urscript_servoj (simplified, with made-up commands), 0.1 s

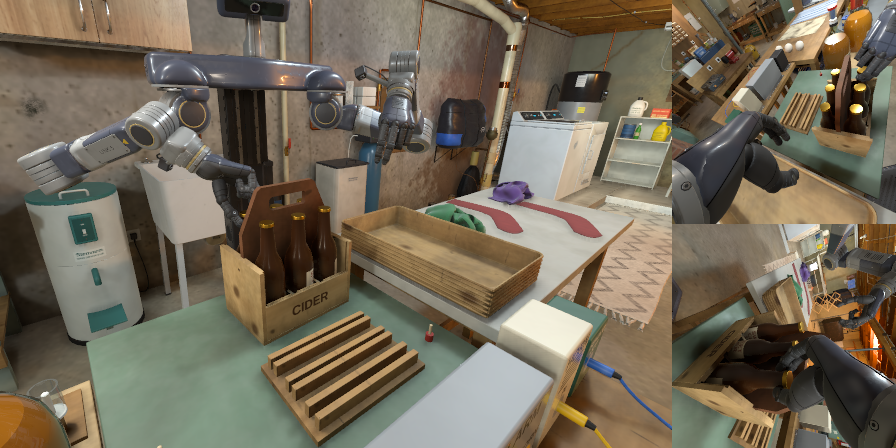R joints 79 69 -79 119 102 -67 -76, 399 -165 223, 49 15 -86, -20 98 5, 20, tips 12 27 124, 23 62 126, 6 61 125, -10 43 56, -22 42 51. L joints 55 80 -52 110 90 -91 20, 428 153 332, -10 -14 -98, -82 58 0, 45, tips 15 -17 124, 24 -76 125, 7 -77 125, -10 -40 66, -21 -39 59. Torso joints 590. Base. Camera 1034 -359 463, -78 51 -36, 53 85 3
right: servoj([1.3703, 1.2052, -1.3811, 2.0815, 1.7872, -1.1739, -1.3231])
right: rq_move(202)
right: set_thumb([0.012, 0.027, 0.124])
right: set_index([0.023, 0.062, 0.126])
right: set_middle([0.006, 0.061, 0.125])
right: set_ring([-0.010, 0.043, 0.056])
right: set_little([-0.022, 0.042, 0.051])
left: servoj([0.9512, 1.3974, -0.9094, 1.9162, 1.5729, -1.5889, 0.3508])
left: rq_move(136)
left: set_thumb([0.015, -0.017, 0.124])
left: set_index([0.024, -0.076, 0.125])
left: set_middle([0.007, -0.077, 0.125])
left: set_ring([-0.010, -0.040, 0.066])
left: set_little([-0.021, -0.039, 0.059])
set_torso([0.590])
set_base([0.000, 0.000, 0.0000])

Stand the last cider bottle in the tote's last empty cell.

right: servoj([1.3699, 1.2029, -1.3855, 2.0730, 1.7859, -1.1775, -1.3303])
right: rq_move(241)
right: set_thumb([0.018, 0.053, 0.116])
right: set_index([0.021, 0.047, 0.120])
right: set_middle([0.005, 0.052, 0.121])
right: set_ring([-0.011, 0.043, 0.055])
left: servoj([0.9496, 1.3984, -0.9097, 1.9139, 1.5729, -1.5890, 0.3507])
left: set_index([0.024, -0.077, 0.125])
left: set_middle([0.006, -0.077, 0.125])
left: set_ring([-0.010, -0.041, 0.066])
left: set_little([-0.021, -0.039, 0.060])
